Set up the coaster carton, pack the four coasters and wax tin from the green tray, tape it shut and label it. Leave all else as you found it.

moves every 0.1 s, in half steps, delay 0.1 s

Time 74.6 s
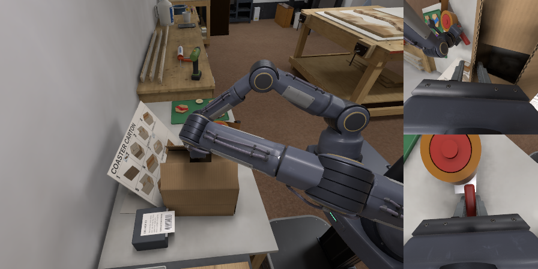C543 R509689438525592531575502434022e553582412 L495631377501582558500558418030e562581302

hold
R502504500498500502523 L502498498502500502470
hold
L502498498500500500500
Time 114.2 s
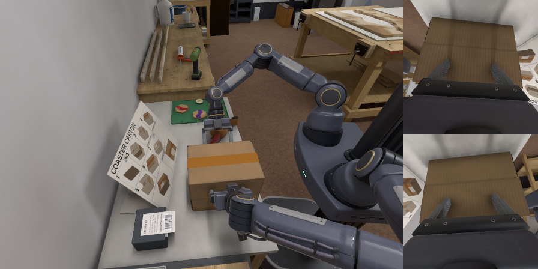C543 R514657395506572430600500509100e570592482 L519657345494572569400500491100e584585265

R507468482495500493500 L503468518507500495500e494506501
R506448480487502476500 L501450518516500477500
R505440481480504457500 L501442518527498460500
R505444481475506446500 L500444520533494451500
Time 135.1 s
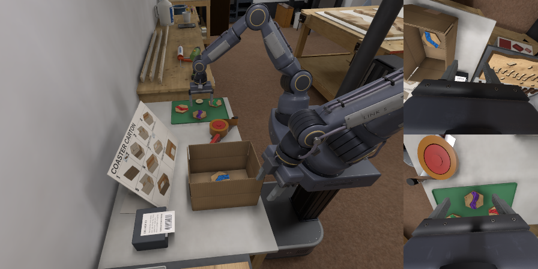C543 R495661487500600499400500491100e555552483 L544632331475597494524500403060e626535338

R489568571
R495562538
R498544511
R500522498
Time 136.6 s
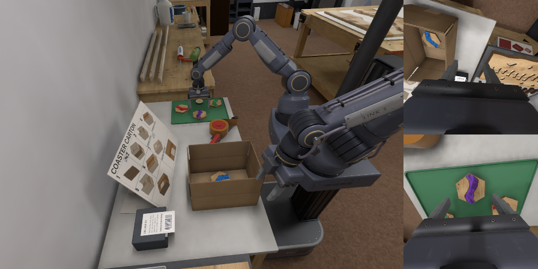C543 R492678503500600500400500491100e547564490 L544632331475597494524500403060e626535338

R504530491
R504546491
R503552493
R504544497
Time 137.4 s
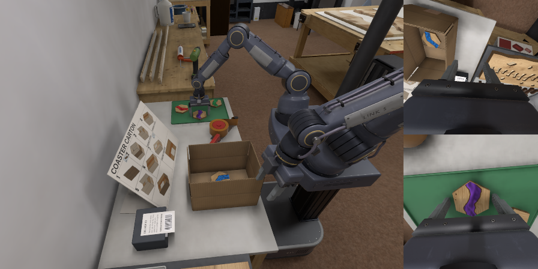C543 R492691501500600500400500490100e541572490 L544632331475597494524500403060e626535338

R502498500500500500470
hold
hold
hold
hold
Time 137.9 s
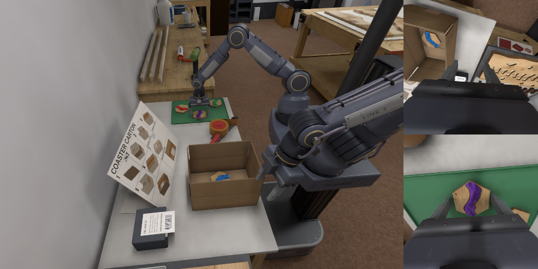C543 R492691501500600500400500490088e541572490 L544632331475597494524500403060e626535338

hold
hold
hold
R502478500
R502456498
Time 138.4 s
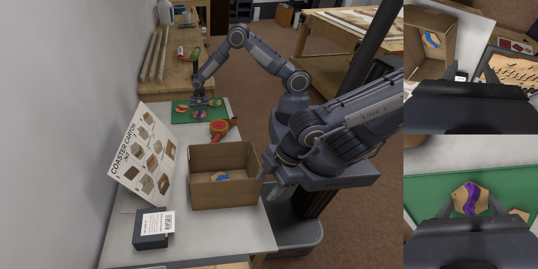C543 R493691501500600500400500490082e541572490 L544632331475597494524500403060e626535338

R504426487e531454494
R509406470e542440484
R514406434e544436465
R522418400e542440451
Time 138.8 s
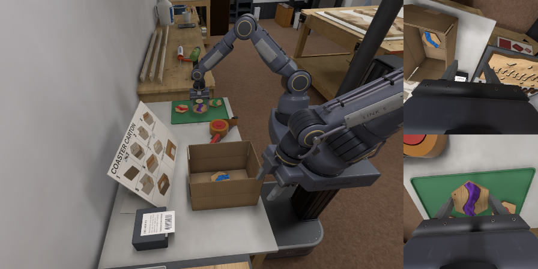C543 R493674497500600500400500491082e548562488 L544632331475597494524500403060e626535338

R526426377e540446444
R527436375e536456444
R526438371500502500500e535462447
R526440371e533468451
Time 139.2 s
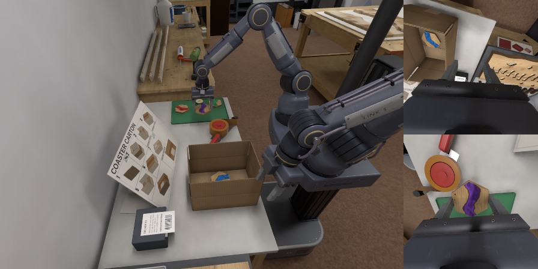C543 R498659470500600500400500491082e557550477 L544632331475597494524500403060e626535338

R526440369
R528440367
R528446369
R528454369
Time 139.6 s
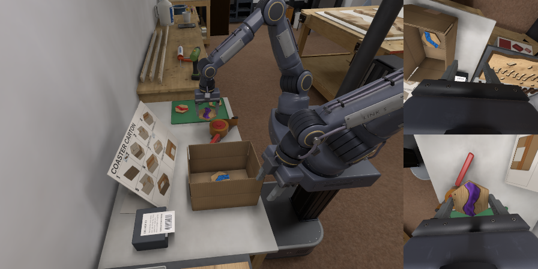C543 R504646441500600500400500491082e564544466 L544632331475597494524500403060e626535338

R528466367
R529474364500500500500
R530486366
R530494368
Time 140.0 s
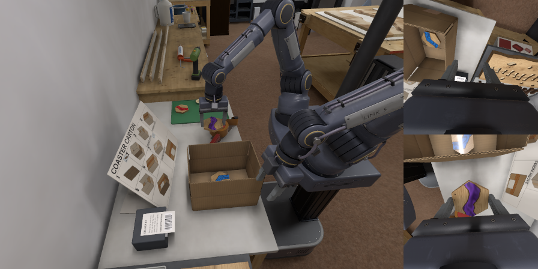C543 R510639412500600501400500491082e567543452 L544632331475597494524500403060e626535338

R530498368
R528500379
R523502406498502500500
R514502436
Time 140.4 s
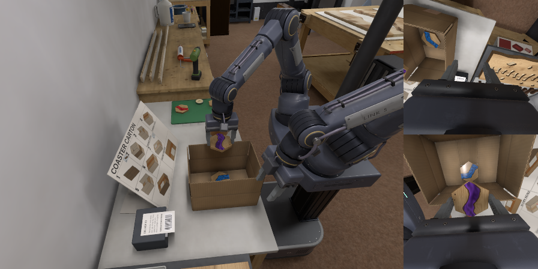C543 R516639384500600501400500492082e567547436 L544633331475597494524500403060e626535338

R507500472
R505498493
hold
hold
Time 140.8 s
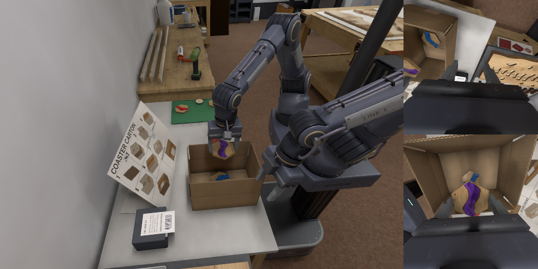C543 R517639378500600500400500492082e567550430 L544632331475597494524500403060e626535338

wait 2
R501498506
hold
R501498504
hold
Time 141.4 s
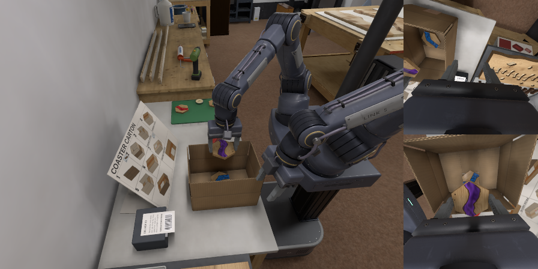C543 R517639378500600500400500492082e567550430 L544633331475597494524500403060e626535338

hold
R501518504
R499540504e483514495
R499570504e475524486
R501596504e471534475
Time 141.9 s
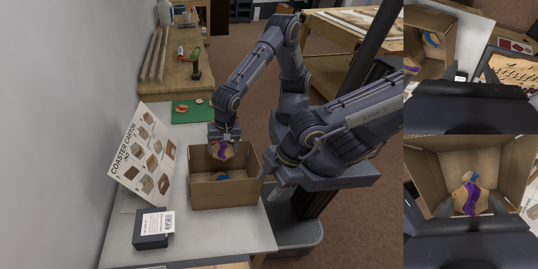C543 R516644378500600500400500492082e565551430 L544633331475597494524500403060e626535338

R502608502
R502612502
R501606504
R501598504
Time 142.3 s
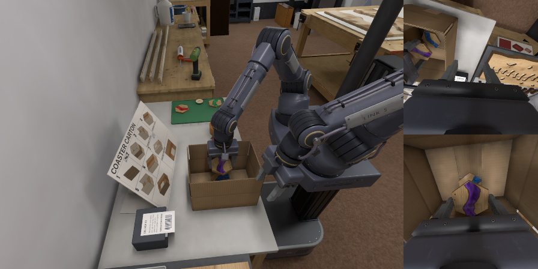C543 R516667378500600500400500492082e559560423 L544633331475597494524500403060e626535338

R502576502
R502554502
R502530502
R503516504500500500514
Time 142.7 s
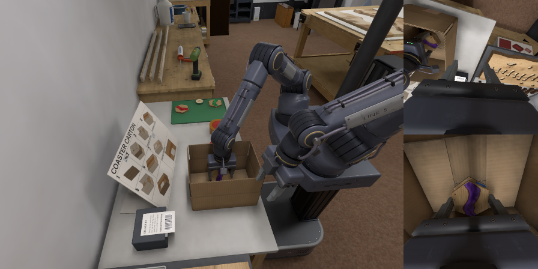C543 R516685378500600500400500492082e554569418 L544633331475597494524500403060e626535338

R500506502500500500513
R500500502
hold
hold
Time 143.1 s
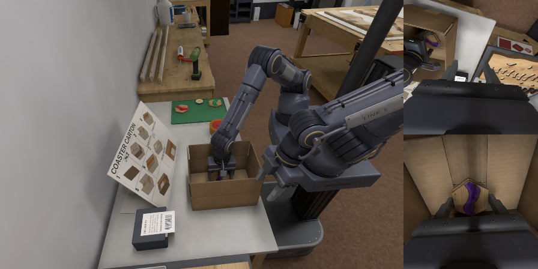C543 R516687378500600500400500492092e553571417 L544633331475597494524500403060e626535338

hold
hold
hold
R502480502
R502456502
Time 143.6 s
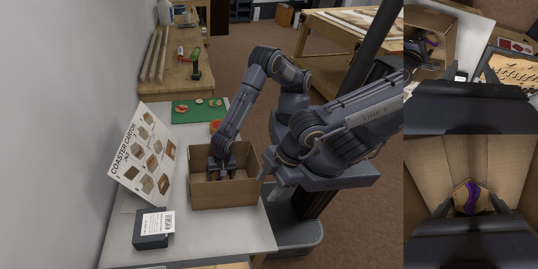C543 R516687379500600500400500492095e553571417 L544633331475597494524500403060e626535338

R502422502
R502396502
R500382500e527444538
R500380500e525450538
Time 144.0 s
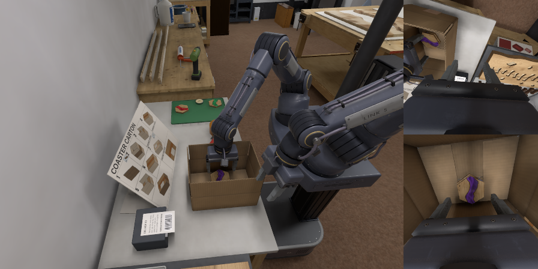C543 R516668378500600500400500492095e558562421 L544633331475597494524500403060e626535338

R500382502
R500386510500496500500
R486406543500488500500
R469432581502478500505
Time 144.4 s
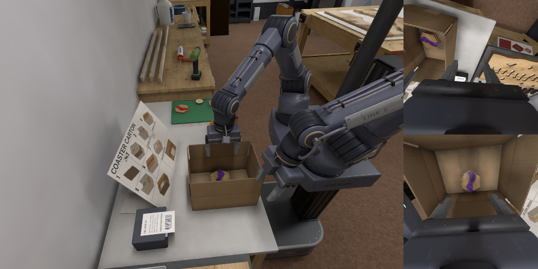C543 R516643380499600500401499490095e564551430 L544633331475597494524500403060e626535338

R456468610502470498500
R450492625500464500500
R448504632500462500500
R450508632500464500500
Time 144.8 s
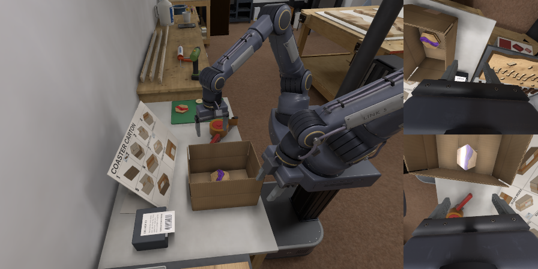C543 R506637404500600500406500467100e563546446 L544633331475597494524500403060e626535338

R450514632500466500500
R451518629500468500500
R453524627502470500500
R453528627502470502500
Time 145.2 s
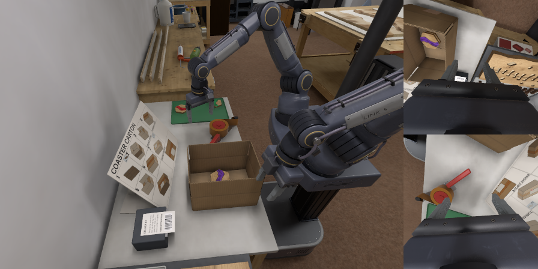C543 R494641433500600500417500444100e559547461 L544632331475597494524500403060e626535338

R453532629500472502500
R455534629500472500500
R457536626500474500500
R456536624500474500500e468544559
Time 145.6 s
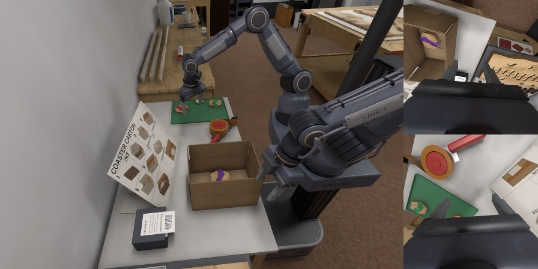C543 R484648461500600500431500427100e553552473 L544632331475597494524500403060e626535338

R455534627500474502500
R454534625500474502500
R454536625502472502500
R455538627502472500500
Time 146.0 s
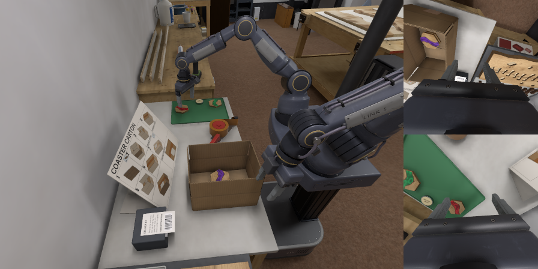C543 R474656488500600500447500415100e546563486 L544632331475597494524500403060e626535338

R456538622500474500500
R460542611500476502500
R470554589500482502500
R479562559500488502500
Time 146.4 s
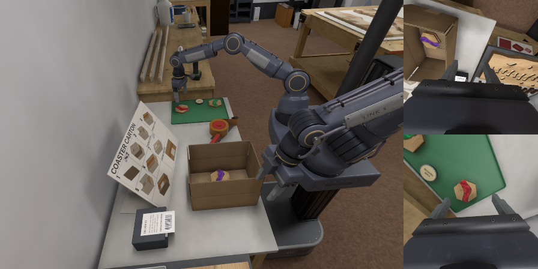C543 R464666515500600500464500407100e538582496 L544632331475597494524500403060e626535338

R489554529502492502500
R497540507
R500518498
hold
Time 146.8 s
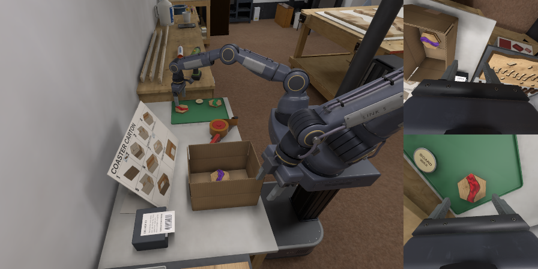C543 R462677520500600500469500405100e534595499 L544632331475597494524500403060e626535338

R502498500
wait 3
R501498496
R503498495
hold
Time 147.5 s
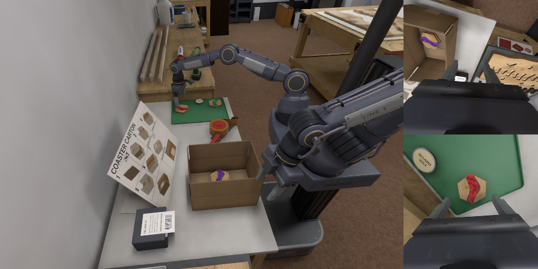C543 R462677520500600501469500405100e534595498 L544632331475597494524500403060e626535338

hold
hold
R504514497498502500500
R507530495
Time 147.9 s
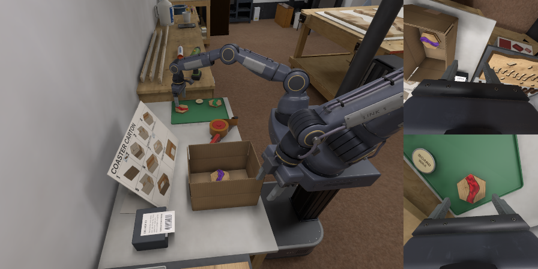C543 R462677520500600500468500405100e534595498 L544632331475597494524500403060e626535338

R507548497
R506556497
R504546499
R504528499500500500500
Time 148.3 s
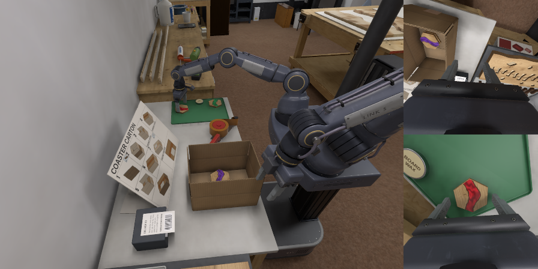C543 R463688519500600500468500405100e533599499 L544632331475597494524500403060e626535338

R502512500
R502504498
hold
R502496498500500500470
hold
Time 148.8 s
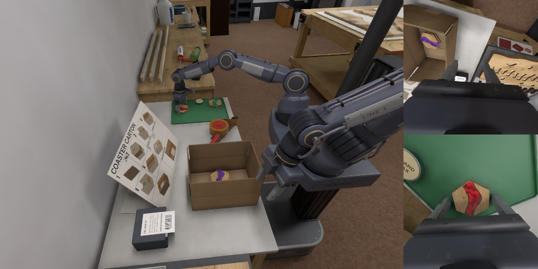C543 R463691519500600500468500405100e533602499 L544632331475597494524500403060e626535338

R502498500
hold
hold
hold
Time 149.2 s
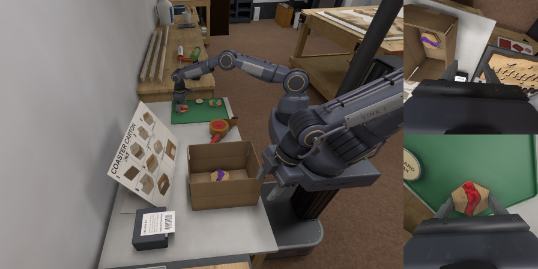C543 R463691519500600499468500405082e533602499 L544632331475597494524500403060e626535338

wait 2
R502482500
R504460497
R506428489500502500500
R511410473500506500500
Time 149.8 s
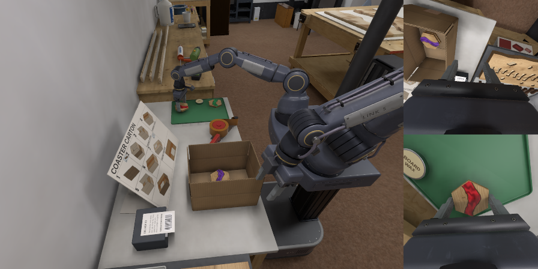C543 R463685519500600500468500405082e533599499 L544632331475597494524500403060e626535338

R523412441500516500500
R537426405500524500500
R545438384500528500500
R546448379500530498500
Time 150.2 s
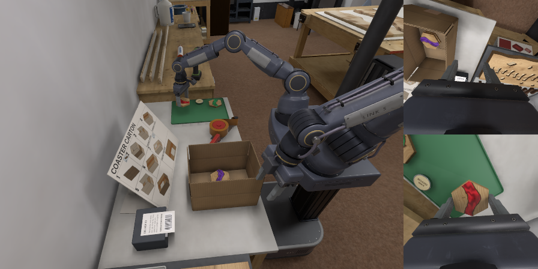C543 R469668503499600500455500411082e539579494 L544632331475597494524500403060e626535338

R548450375500530498500e532430451
R548452377500530498500
R548450375500532500500
R546452377500530500500
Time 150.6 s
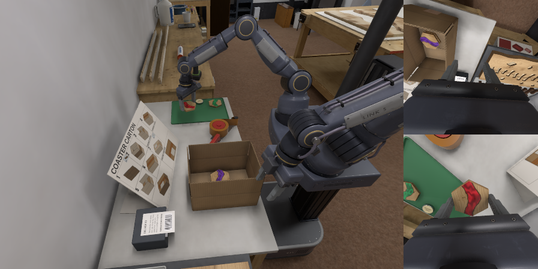C543 R479657476500600500435500424082e546562483 L544632331475597494524500403060e626535338

R546452377498530500500
R546454377498530498500
R546454377500530498500
R548456377500530500500
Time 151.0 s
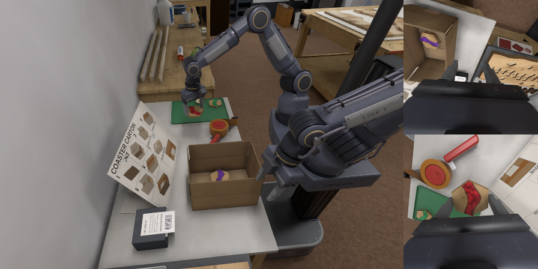C543 R488647449500600500420500441082e554551471 L544632331475597494524500403060e626535338

R548464379500530500500
R550470377500530500500
R549480381500528500500
R550484377498528500500
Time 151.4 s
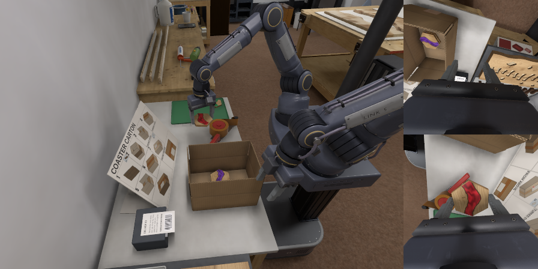C543 R499640422500600501408500460082e560547458 L544632331475597494524500403060e626535338

R550492379498528500500
R552498378500528500500
R549500383500526500500
R547500391498524500500
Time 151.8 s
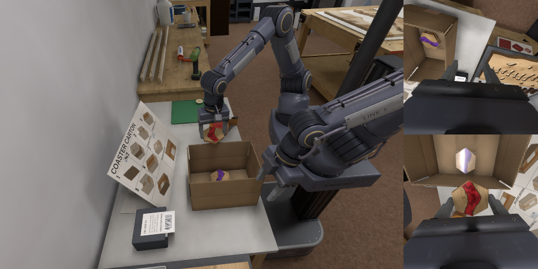C543 R509639395500600501402500480082e564547442 L544633331475597494524500403060e626535338

R539502413498518500500e507516450
R526500444500512500500
R512498477
hold
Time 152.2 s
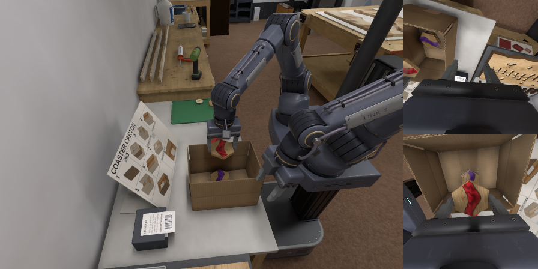C543 R516639378500600501400500492082e566550431 L544633331475597494524500403060e626535338

R500498502498500500500
hold
R502502502
R503516504
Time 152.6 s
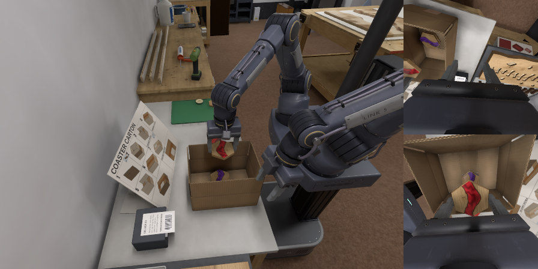C543 R516639377500600500400500493082e566550430 L544633331475597494524500403060e626535338

R503534506
R501566506
R501592504
R503606504
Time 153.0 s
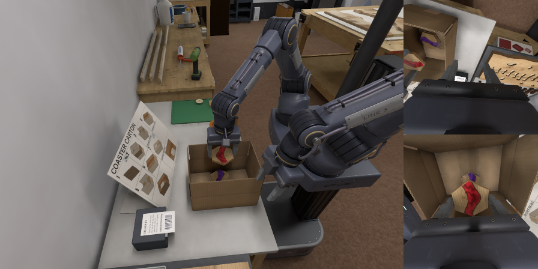C543 R516651378500600500400500492082e564552428 L544632331475597494524500403060e626535338

R502602502498500500500
R502602502
R500590502
R501568504
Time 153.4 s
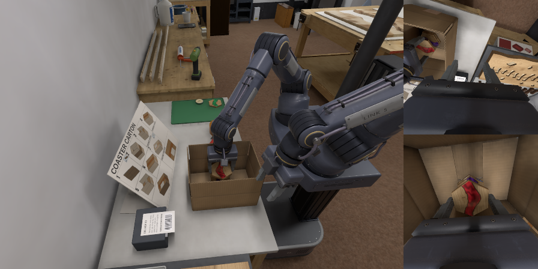C543 R516674378500600500400500493082e558562421 L544633331475597494524500403060e626535338

R502548502
R502530502
R502516502500500500514
R502506502500500500513
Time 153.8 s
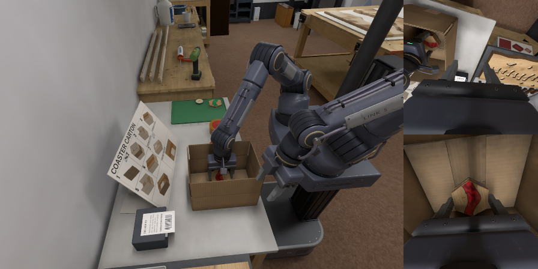C543 R516684378500600500400500493082e555569418 L544633331475597494524500403060e626535338

hold
R500498502
hold
hold
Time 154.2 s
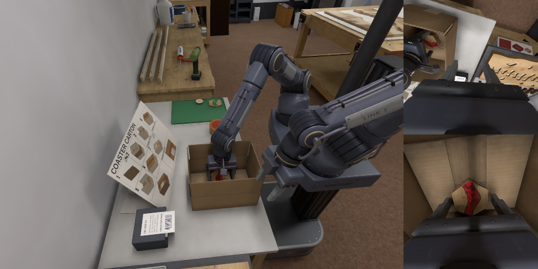C543 R516684378500600500400500493095e554569417 L544633331475597494524500403060e626535338

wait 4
R503498506
hold
hold
hold
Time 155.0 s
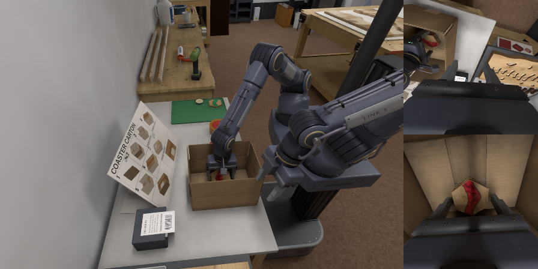C543 R516684378500600500400500492095e554569418 L544633331475597494524500403060e626535338

R500480502
R500456502
R502422502e517458527
R502396502
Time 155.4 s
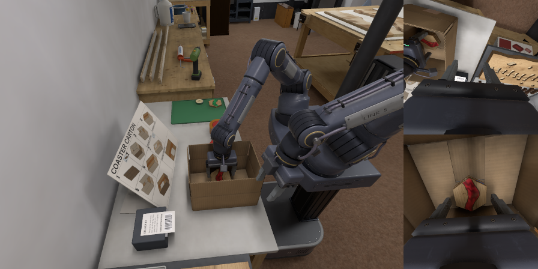C543 R516678378500600500400500493095e556566419 L544633331475597494524500403060e626535338

R502384502
R502378502
R501380508
R502390520
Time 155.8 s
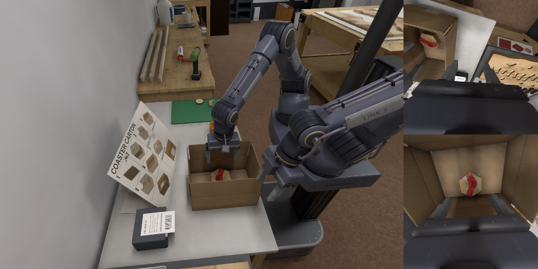C543 R516652379500600500400500492095e562555427 L544633331475597494524500403060e626535338

R502420563
R504452609500500500505
R505482635
R504498640500498500500
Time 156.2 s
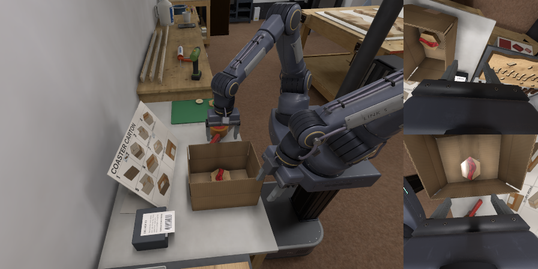C543 R517637395500600499400500493095e569544440 L544633331475597494524500403060e626535338

R504508642
R504512642
R506516639
R504522638
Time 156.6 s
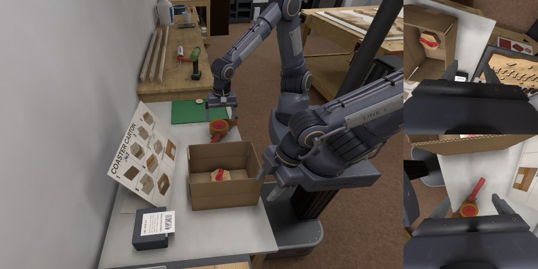C543 R517639426500600499400500492100e574538459 L544632331475597494524500403060e626535338

R504526640
R504530638502498500500
R503532636
R503532634
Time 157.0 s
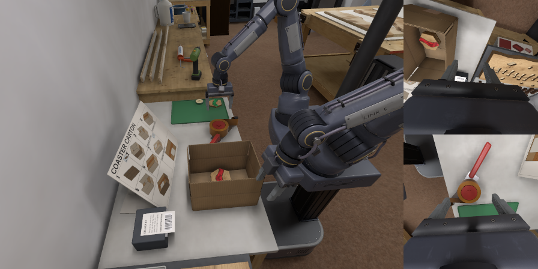C543 R518646456500600499400500491100e577538472 L544632331475597494524500403060e626535338

R503532636
R503532636
R503532636
R503534636
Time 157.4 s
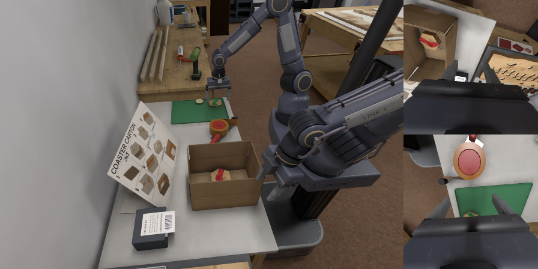C543 R518653486500600499400500491100e576540482 L544632331475597494524500403060e626535338

R503534636e477528549
R502534638
R504534629500498502500
R503538622
